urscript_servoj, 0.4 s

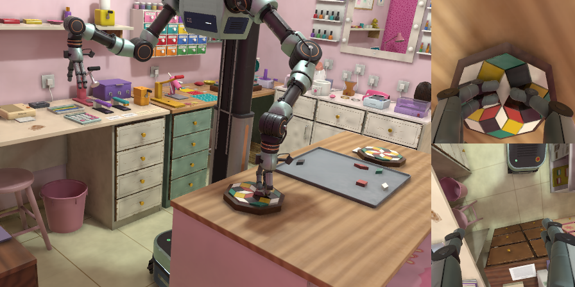R joints 29 7 85 7 -114 -91, 553 -282 242, 0 0 -100, 0 100 0, 126, tips 0 -75 146, 12 74 147, -12 74 147. L joints -24 54 72 63 -56 -140, 255 602 33, 0 0 -100, 54 84 0, 16, tips 0 19 130, 12 -14 131, -12 -14 131. Torso joints 931. Base. Camera 1191 1458 629, -60 -73 -33, -79 61 8
servoj([0.5042, 0.1199, 1.4824, 0.1142, -1.9876, -1.5836]) # right
rq_move(0) # right
set_thumb([0.000, -0.075, 0.146]) # right
set_index([0.012, 0.074, 0.147]) # right
set_middle([-0.012, 0.074, 0.147]) # right
servoj([-0.4242, 0.9428, 1.2490, 1.0974, -0.9758, -2.4502]) # left
rq_move(223) # left
set_thumb([0.000, 0.019, 0.130]) # left
set_index([0.012, -0.014, 0.131]) # left
set_middle([-0.012, -0.014, 0.131]) # left
set_torso([0.931])
set_base([0.000, 0.000, 0.0000])

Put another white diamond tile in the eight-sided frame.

servoj([-0.4257, 0.9394, 1.2460, 1.0920, -0.9708, -2.4541]) # left
rq_move(230) # left
set_thumb([0.000, 0.020, 0.130]) # left
set_index([0.012, -0.013, 0.132]) # left
set_middle([-0.012, -0.013, 0.131]) # left
set_base([0.000, 0.000, -0.0001])
